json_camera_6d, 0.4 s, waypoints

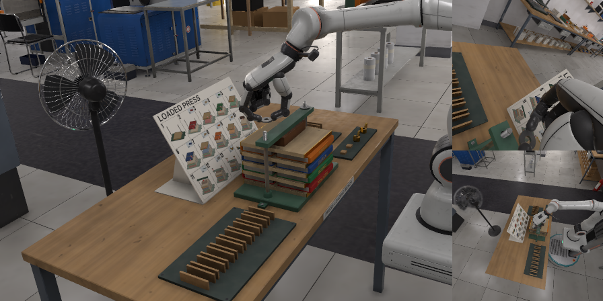R 113 -83 1407, 8 90 43, -100 9 1, 11, tips 24 44 155, 25 88 157, 9 64 89, -14 60 80, -31 59 72. Base. Camera 762, -8 -91 -41
{"arm": {"position": [0.113, -0.083, 1.407], "rotation": [0.033, 0.425, -0.904, -0.996, 0.090, 0.006], "gripper": 0.011, "thumb": [0.024, 0.044, 0.155], "index": [0.025, 0.088, 0.157], "middle": [0.009, 0.064, 0.089], "ring": [-0.014, 0.060, 0.080], "little": [-0.031, 0.059, 0.072]}, "base": [0.000, 0.000, 0.000]}

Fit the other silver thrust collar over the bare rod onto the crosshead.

{"arm": {"position": [0.109, -0.072, 1.406], "rotation": [0.043, 0.420, -0.907, -0.997, 0.083, -0.009], "gripper": 0.000, "thumb": [0.025, 0.049, 0.152], "index": [0.026, 0.082, 0.154], "middle": [0.009, 0.064, 0.089], "ring": [-0.014, 0.061, 0.080], "little": [-0.030, 0.059, 0.073]}, "base": [0.000, 0.000, 0.000]}
